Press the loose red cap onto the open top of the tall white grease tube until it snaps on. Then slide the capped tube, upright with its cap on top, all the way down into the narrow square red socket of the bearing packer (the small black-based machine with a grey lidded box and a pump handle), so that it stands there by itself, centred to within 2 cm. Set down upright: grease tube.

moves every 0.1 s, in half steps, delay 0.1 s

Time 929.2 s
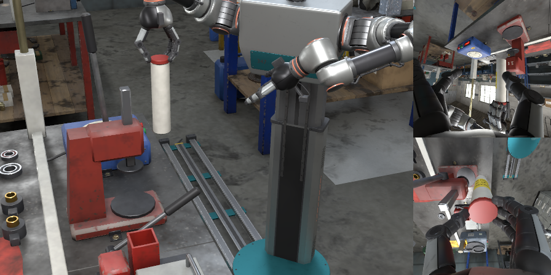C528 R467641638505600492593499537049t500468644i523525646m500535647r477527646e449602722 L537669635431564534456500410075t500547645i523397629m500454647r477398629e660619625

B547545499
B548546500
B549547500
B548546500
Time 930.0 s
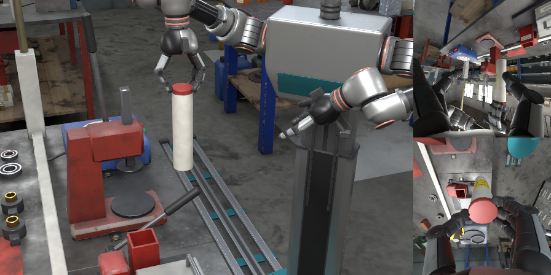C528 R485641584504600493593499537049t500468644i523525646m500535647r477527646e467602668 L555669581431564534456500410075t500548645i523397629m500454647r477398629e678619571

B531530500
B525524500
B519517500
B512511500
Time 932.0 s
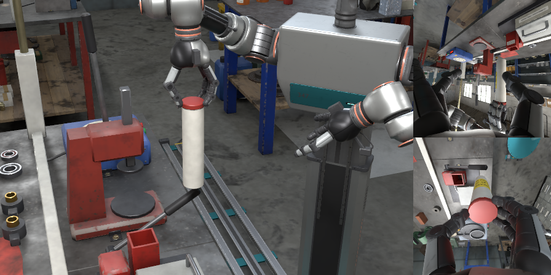C528 R490641568504600492593499537049t500468644i523525646m500535647r477526646e473602652 L561669564431564534456500410075t500547645i523397629m500454647r477398629e683619555

R471512488
R451520477
R439528468
R427534463
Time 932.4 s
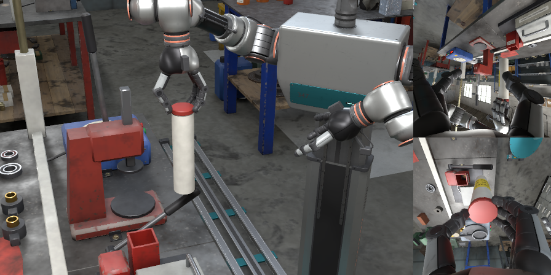C528 R480646563505600493593498537049t500468644i523525646m500535647r477526646e472606648 L561669565431564534456500410075t500548645i523397629m500454647r477398629e683619555

R418538462500500500500
R416544462
R425550464498500501500
R444560473498500501500
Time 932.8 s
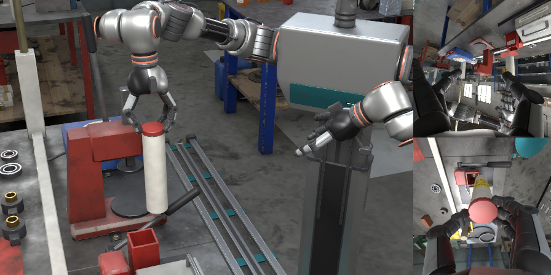C528 R463656554506600493593497537049t500468644i523525646m500535647r477526646e475616638 L560669564431564534456500410075t500547645i523397629m500454647r477398629e683619555

R464564483
R483554492
R496538499
R501518502
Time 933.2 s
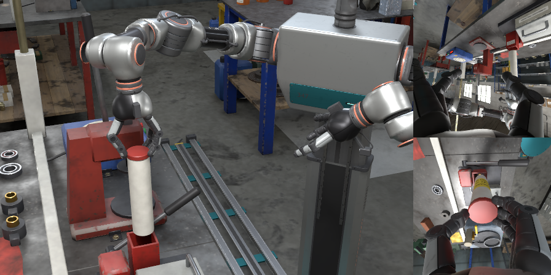C528 R458668552506600493593497537049t500468644i523525646m500535647r477526646e473622636 L560669564431564534456500410075t500548645i523397629m500454647r477398629e683619555

hold
hold
hold
hold
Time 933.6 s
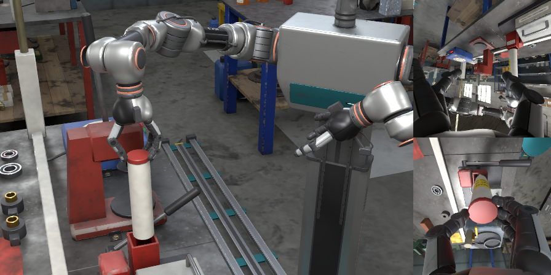C528 R458669552506600492593498537049t500468644i523525646m500535647r477526646e473623637 L561669564431564534456500410075t500548645i523397629m500454647r477398629e683619555

hold
hold
R502496501
hold
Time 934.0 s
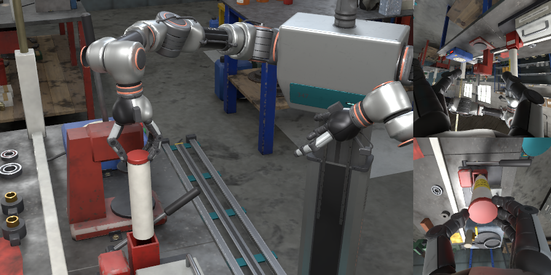C528 R458669552506600492593498537049t500468644i523525646m500535647r477526646e473623637 L560669564431564534456500410075t500548645i523397629m500454647r477398629e683619555

hold
hold
R501496502
hold
R498498501
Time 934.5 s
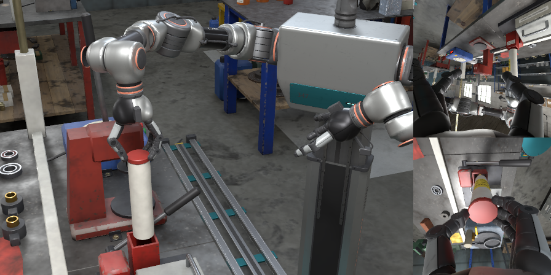C528 R458669552506600492593498537049t500468644i523525646m500535647r477526646e473623637 L560669564431564534456500410075t500548645i523397629m500454647r477398629e683619555

R496502501
R496504501
R498506501
R500506500
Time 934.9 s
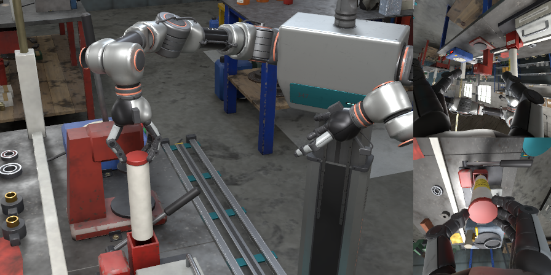C528 R457671552506600492593498537049t500468644i523525646m500535647r477526646e473623637 L560669564431564534456500410075t500548645i523397629m500454647r477398629e683619555

R501506502
R501506502
R501506502
R500506500
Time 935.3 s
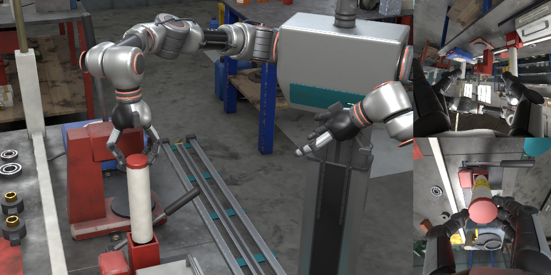C528 R457673552506600493593498537049t500468644i523525646m500535647r477526646e472624637 L560669564431564534456500410075t500548645i523397629m500454647r477398629e683619555

R500506500
hold
hold
hold
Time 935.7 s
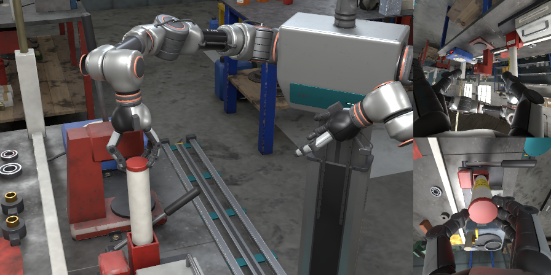C528 R457674552506600492593498537049t500468644i523525646m500535647r477526646e472625637 L560669564431564534456500410075t500548645i523397629m500454647r477398629e683619555

R502514501
R502536501
R502556501
R502566499
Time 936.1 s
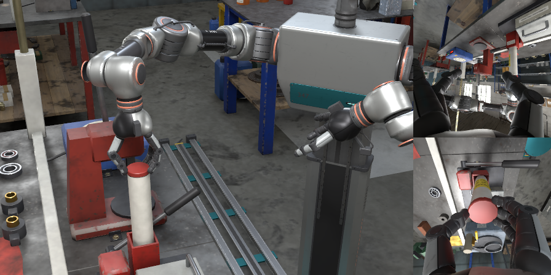C528 R457682552505600493593498537049t500468644i523525646m500535647r477526646e470628638 L561669565431564534456500410075t500548645i523397629m500454647r477398629e683619555

R502570499
R504568501
R504554501
R502538501e498512499
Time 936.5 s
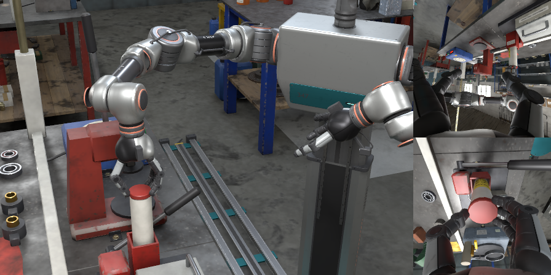C528 R458697551506600493593498537049t500468644i523525646m500535647r477526646e468635638 L560669564431564534456500410075t500548645i523397629m500454647r477398629e683619555

R502524501
R502512501
R501504502
hold
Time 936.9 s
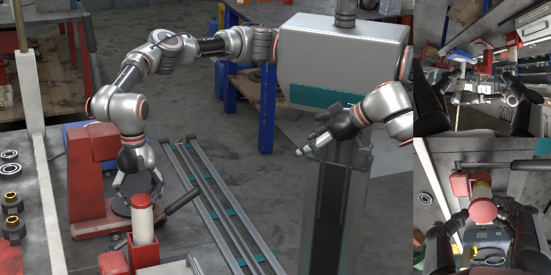C528 R458701552505600492593498537049t500468644i523525646m500535647r477526646e468636638 L561669564431564534456500410075t500548645i523397629m500454647r477398629e683619555

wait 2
R500502500t500516496i500495499m500486497r500493498
Rt500499500i500499500m500499500r500499500
Ri500501500m500501500r500501500
Rt500499500i500502500m500502500r500502500
Rt500499500i500503500m500502500r500503500
Rt500498500i500503500m500503500r500503500
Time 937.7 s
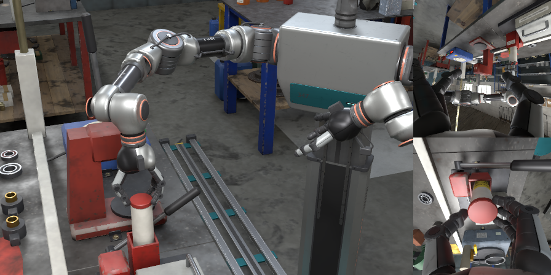C528 R458701552505600492593498537054t500465644i523527646m500537647r477529646e468636638 L561669565431564534456500410075t500548645i523397629m500454647r477398629e683619555

R500502500t500493500i500512500m500506500r500511500
Rt500492500i500511501m500505500
Rt500495501m500502500
Rm500498500
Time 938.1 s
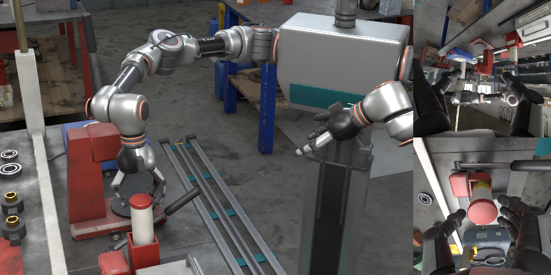C528 R458701552506600492593498537065t500459645i523538646m500542647r477538646e468636638 L561669565431564534456500410075t500548645i523397629m500454647r477398629e683619555

R500490500t500496500i500506500m500502500r500505500
R500472500t500491500i500511500m500508500r500510501
R505450503t500488500i500513500m500512500r500513501
R516432506r500510500
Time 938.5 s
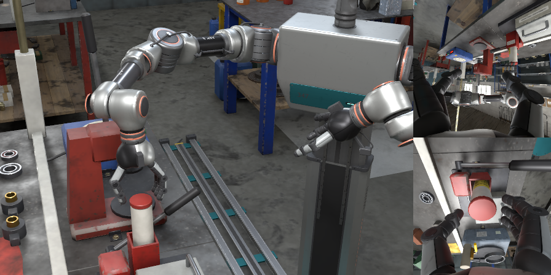C528 R458695552506600492593498537078t500451645i523548647m500548647r477548647e468633639 L560669564431564534456500410075t500548645i523397629m500454647r477398629e683619555

R539434512
R566452520
R583472528
R584482530
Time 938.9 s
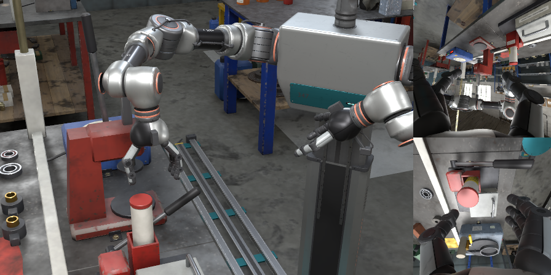C528 R471684556505600492593498537088t500446645i523552647m500552647r477553647e466625644 L561669565431564534456500410075t500548645i523397629m500454647r477398629e683619555

R574488524
R555492517
R534498511
R516500504
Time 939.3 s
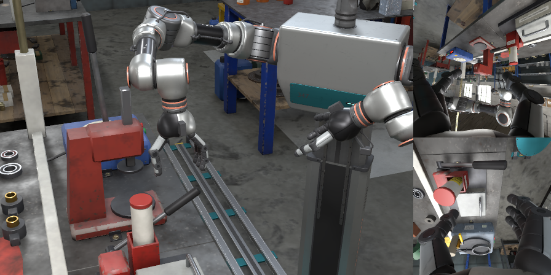C528 R483682560505600492593498536089t500446645i523552647m500552647r477553647e466621647 L561669565431564534456500410075t500547645i523397629m500454647r477398629e683619555

hold
hold
hold
hold
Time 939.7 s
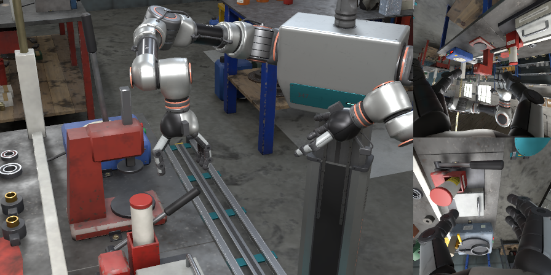C528 R484682560505600492593498537089t500446645i523552647m500552647r477553647e466621647 L561669565431564534456500410075t500547645i523397629m500454647r477398629e683619555

hold
hold
hold
hold
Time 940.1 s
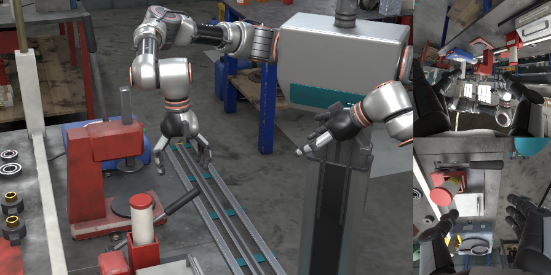C528 R484682560506600492593498537089t500446645i523552647m500552647r477553647e466621647 L561669565431564534456500410075t500547645i523397629m500454647r477398629e683619555

hold
hold
hold
hold
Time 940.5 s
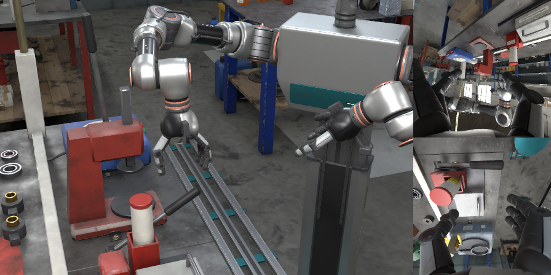C528 R484682560506600492593498537089t500446645i523552647m500552647r477553647e466621647 L561669565431564534456500410075t500547645i523397629m500454647r477398629e683619555

done
